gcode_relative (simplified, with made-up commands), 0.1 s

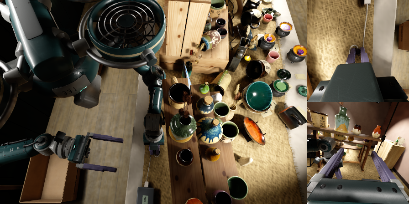R 426 33 268, 62 79 -1, 78 -61 12, 80. L 444 154 17, 26 -16 -95, -50 -87 1, 14. Camera 568 104 863, -36 18 -91, 50 86 -3

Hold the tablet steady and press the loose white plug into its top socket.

T2 G91 G1 X0.0 Y0.0 Z0.7 A0.0 B0.0 C0.0 S14.0
